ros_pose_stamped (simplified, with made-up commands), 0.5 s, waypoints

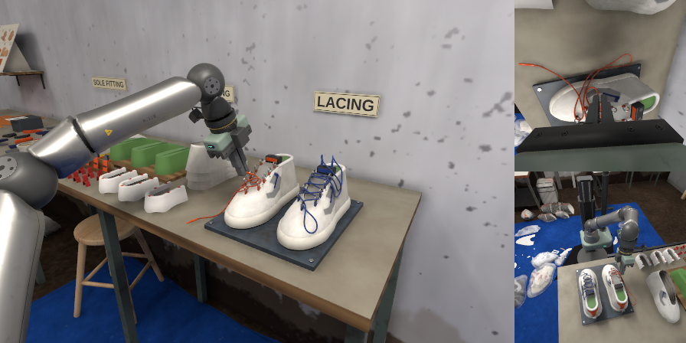R 627 70 111, 36 -12 -92, 93 0 37, 3. Base. Camera 69 -349 374, 77 52 -36, 56 -83 0
pose: {position: {x: 0.6267, y: 0.0701, z: 0.1106}, orientation: {x: 0.701, y: 0.686, z: 0.091, w: 0.172}}
gripper: {position: 0.0027}
base: {forward: 0.0000, left: 0.0000, turn_left: 0.000}

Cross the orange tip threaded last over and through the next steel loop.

pose: {position: {x: 0.5624, y: 0.2294, z: 0.1456}, orientation: {x: 0.497, y: 0.854, z: 0.132, w: 0.073}}
gripper: {position: 0.0003}
